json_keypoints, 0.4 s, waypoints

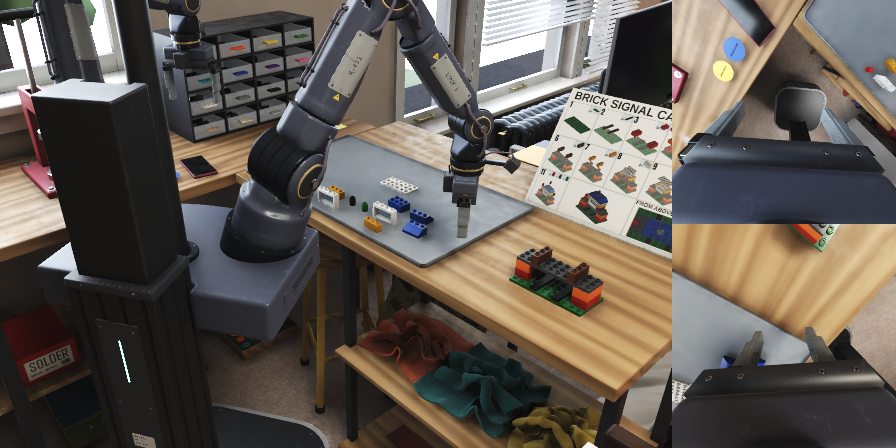R 279 -499 83, 0 -1 -100, -100 -4 0, 60. L 433 186 269, 0 0 -100, 0 -100 0, 110. Base. Camera -863 -586 700, 84 27 -48, 29 -96 -3
{"right": {"points": [279.8, -498.1, 203.0, 319.6, -497.8, 82.8, 239.4, -501.1, 83.1]}, "left": {"points": [433.7, 185.7, 388.6, 433.4, 120.9, 268.5, 433.4, 250.9, 268.7]}, "base": [0.0, 0.0, 0.000]}

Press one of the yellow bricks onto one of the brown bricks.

{"right": {"points": [310.6, -405.5, 195.7, 346.0, -387.5, 75.6, 275.2, -425.5, 75.9]}, "left": {"points": [433.5, 186.0, 388.5, 433.3, 121.0, 268.5, 433.3, 251.0, 268.6]}}
